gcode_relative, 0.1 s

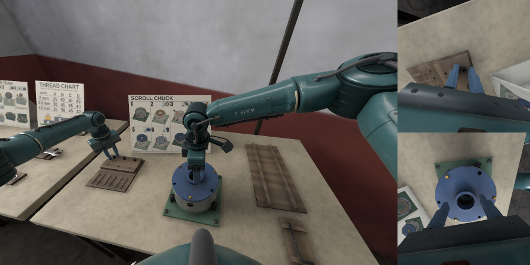R 404 12 146, 1 0 -100, -100 4 -1, 71. L 564 430 38, 0 0 -100, 79 -62 0, 23. Base. Camera 116 3 522, 80 2 -60, 2 -100 0

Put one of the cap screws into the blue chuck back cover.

T1 G91 G1 X7.7 Y-21.2 Z4.9
T2 G91 G1 X0.0 Y0.0 Z0.0 A0.0 B0.0 C0.0 S0.4
